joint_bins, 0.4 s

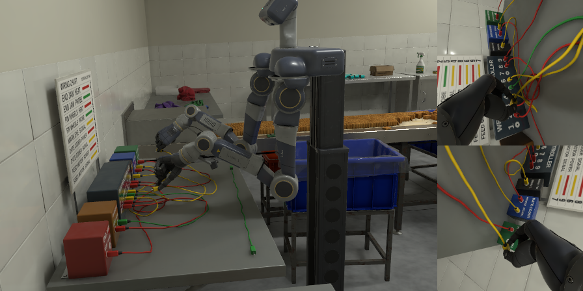R joints 21 21 14 94 25 -74 -108, 547 -416 96, 53 -55 -65, 59 79 -18, 2, tips 15 35 124, 16 59 125, 7 45 64, -10 42 56, -22 42 51. L joints -11 7 -5 109 2 -60 -61, 524 104 95, 62 35 -71, -49 87 1, 2, tips 16 -36 124, 17 -59 125, 6 -45 63, -10 -43 56, -22 -41 51. Torso joints 645. Base. Camera 406 1492 589, -7 -97 -25, -100 8 -5

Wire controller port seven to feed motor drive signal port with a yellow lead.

146 156 123 88 154 99 66 1 128 128 128 128 128 128 128 128 128 128 128 128 128 128 128 129 153 122 93 168 134 87 1 128 128 128 128 128 128 128 128 128 128 128 128 128 128 128 128 128 128 128
